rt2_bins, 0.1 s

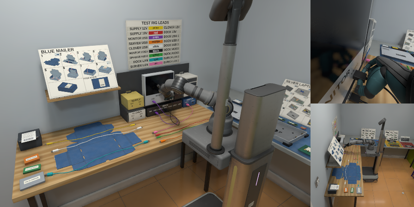R 640 -32 123, 58 -5 -81, -7 -100 1, 9, tips 12 24 91, 15 53 93, 6 38 53. Base. Camera -619 847 753, 79 -47 -40, -52 -86 -1

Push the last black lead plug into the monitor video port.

0 128 128 128 128 128 128 219 128 127 128 128 128 128 128 128 128 128 128 128
